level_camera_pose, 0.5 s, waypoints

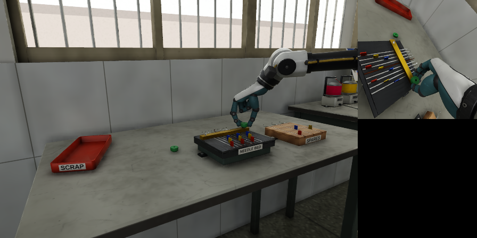R 215 191 718, 1 100 0, -86 1 51, 18, tips 16 31 124, 24 64 125, 7 63 125, -10 42 56, -22 42 51. Base. Camera 267, -1 23 97, 100 4 0
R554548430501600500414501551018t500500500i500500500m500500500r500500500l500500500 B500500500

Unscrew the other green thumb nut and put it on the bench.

R554548429500600500403500477003t500521492i498488497m500490496
